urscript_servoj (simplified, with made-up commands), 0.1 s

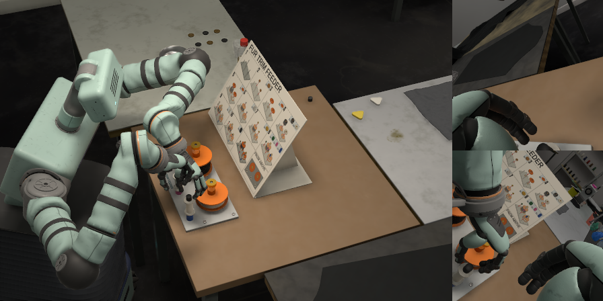R joints 108 82 -29 116 142 -110 60, 496 -177 238, 0 1 -100, 72 70 0, 32, tips 13 17 105, 18 61 105, 3 61 105. L joints 132 41 -73 111 104 -96 118, 506 -87 116, -5 -12 -99, -95 31 1, 30, tips 13 -18 105, 18 -61 105, 3 -60 105. Torso joints 43. Base. Camera 823 -1300 1428, -13 72 -68, 98 18 0
right: servoj([1.8873, 1.4232, -0.5133, 2.0189, 2.4845, -1.9266, 1.0530])
right: rq_move(155)
right: set_thumb([0.013, 0.017, 0.105])
right: set_index([0.018, 0.061, 0.105])
right: set_middle([0.003, 0.061, 0.105])
left: servoj([2.2975, 0.7072, -1.2674, 1.9454, 1.8181, -1.6811, 2.0508])
left: rq_move(159)
left: set_thumb([0.013, -0.018, 0.105])
left: set_index([0.018, -0.061, 0.105])
left: set_middle([0.003, -0.060, 0.105])
set_torso([0.043])
set_base([0.000, 0.000, 0.0000])

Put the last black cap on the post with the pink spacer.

right: servoj([1.8881, 1.4214, -0.5148, 2.0186, 2.4834, -1.9271, 1.0542])
right: rq_move(154)
right: set_thumb([0.013, 0.016, 0.105])
right: set_index([0.018, 0.062, 0.105])
left: servoj([2.2903, 0.7822, -1.2285, 1.9727, 1.8612, -1.6747, 1.9672])
left: rq_move(135)
left: set_thumb([0.013, -0.014, 0.104])
left: set_index([0.018, -0.064, 0.105])
left: set_middle([0.004, -0.064, 0.105])
